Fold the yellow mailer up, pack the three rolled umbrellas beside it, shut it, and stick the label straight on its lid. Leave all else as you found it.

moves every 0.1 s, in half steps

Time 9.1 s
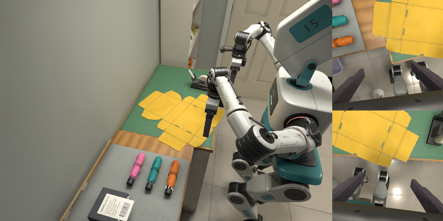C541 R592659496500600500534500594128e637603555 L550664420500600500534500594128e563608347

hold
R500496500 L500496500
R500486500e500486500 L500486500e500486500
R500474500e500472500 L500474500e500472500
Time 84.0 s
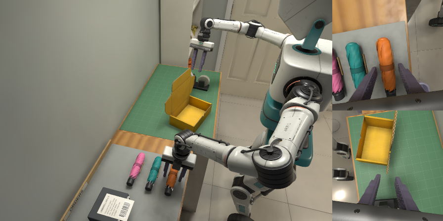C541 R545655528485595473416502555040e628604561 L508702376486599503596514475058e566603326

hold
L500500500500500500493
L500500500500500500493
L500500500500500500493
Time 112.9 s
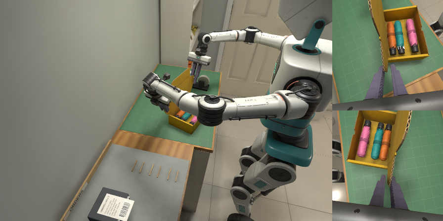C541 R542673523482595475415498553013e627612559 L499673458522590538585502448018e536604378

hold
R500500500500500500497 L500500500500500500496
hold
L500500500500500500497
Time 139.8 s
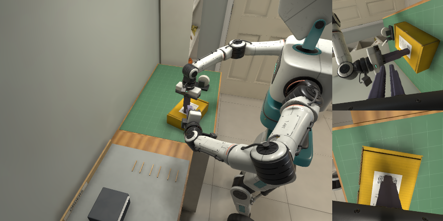C541 R529691474500600500415500553000e593612511 L528658443501524597486596477011e564601327

R504446507500500500540 L497502499500500500540
R502456504500500500540 L500500500500500500540
R506482504498500501540 L501498502500500500540
R523476524495500503540 L500500500500500500527
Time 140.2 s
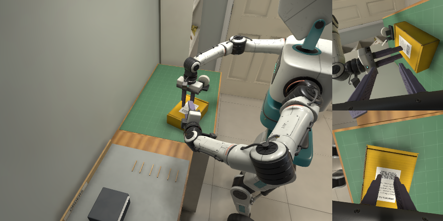C541 R531683475499600499415500553045e593608515 L528658443501524597486596477069e564601327

R540458549493500504536
R552452559491500504500e545474605
R557456561489500505500e556476604
R558458563488500504500e564482598
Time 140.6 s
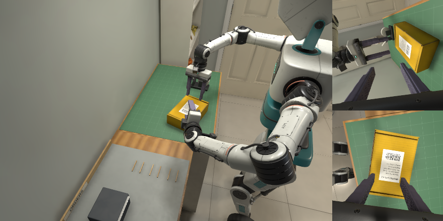C541 R542673488494600492415499553070e603603537 L528658443501524597486596477070e564601327

R556458564488500504500
R558458563489500505500
R556460559491500504500
R545466549492500502500
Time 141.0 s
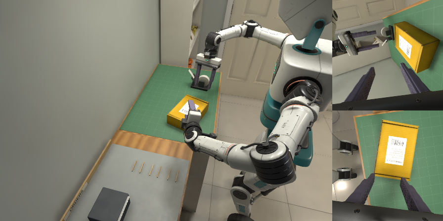C541 R554663502489598485415499553070e620601555 L528658443501524597486596477070e564600327

R534476537494500501500
R519488520
hold
hold
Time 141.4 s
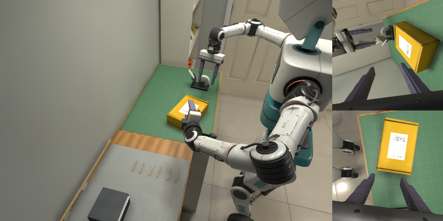C541 R558661505489598483415500553070e627600560 L528658443501524597486596477070e564600327

hold
hold
hold
hold
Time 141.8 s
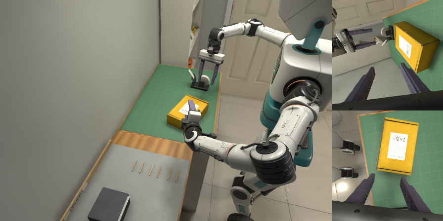C541 R558661505489598483415500553070e626600560 L528658443501524597486596477070e564600327

hold
hold
hold
hold
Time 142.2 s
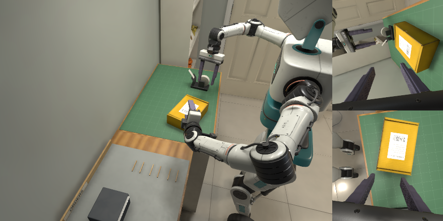C541 R558661505489598483415500553070e626600560 L528658443501524597486596477070e564600327

done
